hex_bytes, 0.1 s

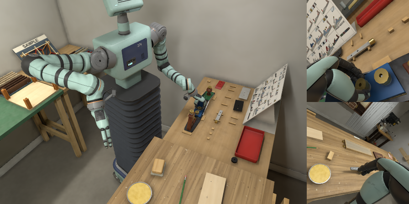R -210 663 612, 1 100 0, 29 0 -96, 81, tips 13 -10 103, 18 89 104, 3 90 105. L 267 1039 1188, -1 100 -1, -99 0 16, 21, tips 13 -21 104, 20 -54 106, 6 -56 106. Base. Camera 1081, -3 63 77, 100 5 0

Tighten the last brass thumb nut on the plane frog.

8017F67FB8008008000008008008008008008008008008007F880A8028037EEA85F5D8017B67E57FA8307EE7FC8257F4800800800
